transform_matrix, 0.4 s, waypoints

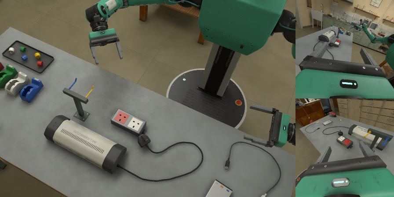R 538 -403 214, 64 67 -38, 74 -67 5, 94. L 574 209 261, 14 -99 -7, -98 -15 13, 110. Camera 1177 79 1141, -49 -22 -84, -46 89 4
right matrix: 0.219 0.741 0.635 0.538 0.312 -0.670 0.674 -0.403 0.925 0.051 -0.378 0.214; gripper: 0.094
left matrix: 0.137 -0.980 0.145 0.574 -0.051 -0.153 -0.987 0.209 0.989 0.128 -0.071 0.261; gripper: 0.110

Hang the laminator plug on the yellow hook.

right matrix: 0.341 0.791 0.507 0.586 0.486 -0.610 0.625 -0.344 0.804 0.033 -0.593 0.192; gripper: 0.091
left matrix: 0.136 -0.980 0.144 0.574 -0.051 -0.152 -0.987 0.209 0.989 0.127 -0.070 0.261
